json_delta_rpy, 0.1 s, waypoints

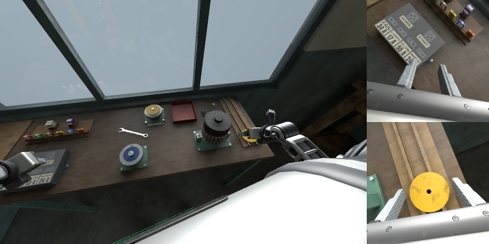R 312 -465 811, 49 -16 -86, -32 -95 0, 93. L 410 405 926, 52 27 -81, 45 -89 0, 42. Base. Head -20 52. Camera 111 -26 1343, 58 -21 -79, -34 -94 0

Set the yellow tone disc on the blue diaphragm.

{"right": {"position": {"x": -0.3, "y": 0.0, "z": 0.3}, "rotation": {"roll": 0.1, "pitch": 0.0, "yaw": -0.1}, "grip": 0.67}, "left": {"position": {"x": 0.1, "y": -0.4, "z": -0.1}, "rotation": {"roll": 0.1, "pitch": 0.0, "yaw": -0.6}}, "head": {"pan": -0.3, "tilt": -0.3}}
